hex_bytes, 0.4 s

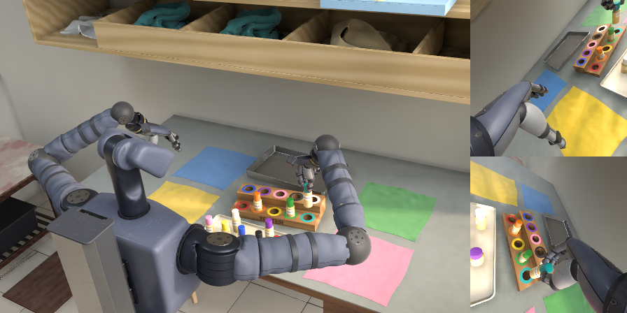R 135 972 1392, -1 100 1, -33 -1 94, 14, tips 15 31 124, 24 58 125, 6 62 125, -10 43 56, -22 41 51. L -330 906 1546, 0 100 0, -78 0 -63, 96, tips 15 12 123, 21 -106 124, 4 -106 125, -13 -107 122, -28 -104 102. Base. Camera 1128, -5 52 85, 100 10 0

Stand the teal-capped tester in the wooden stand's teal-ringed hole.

7F27F79D4800800800FFD7F87F2800800800800800800800800800800800800800800800800800800800000800800800800800800800800800800800800800800800800800800
